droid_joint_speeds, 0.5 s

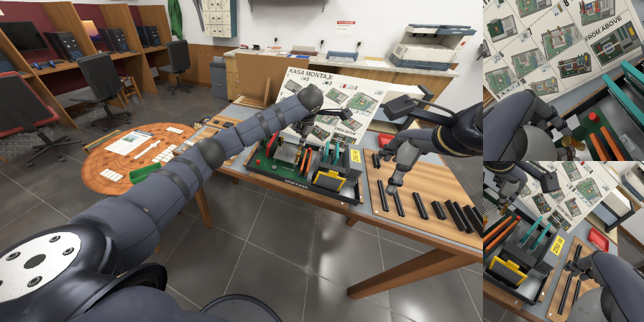R joints 105 47 -80 119 -105 92 -109, 499 -151 996, 0 0 -100, 100 0 0, 96, tips 15 -12 123, 21 106 124, 4 106 125, -13 107 122, -28 104 102. L joints 75 10 -55 70 35 -87 45, 698 48 891, 0 0 -100, -100 -2 0, 3, tips 12 -33 125, 18 -58 126, 7 -44 71, -10 -40 63, -21 -39 58. Torso joints 545. Base. Camera 125 36 1262, 66 32 -68, 44 -90 0

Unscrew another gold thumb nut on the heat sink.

[0.00, 0.00, 0.00, 0.00, 0.00, 0.00, 0.00, 0.00, 0.000, 0.000, 0.000, 0.000, 0.000, 0.000, 0.000, 0.000, 0.000, 0.000, 0.000, 0.000, 0.000, 0.000, 0.000, 0.00, 0.00, 0.00, 0.00, 0.00, 0.00, 0.00, 0.90, -0.004, 0.035, 0.007, -0.005, -0.035, 0.010, 0.000, 0.000, 0.000, 0.000, 0.000, 0.000, 0.000, 0.000, 0.000, 0.000, 0.000, 0.000, 0.000]
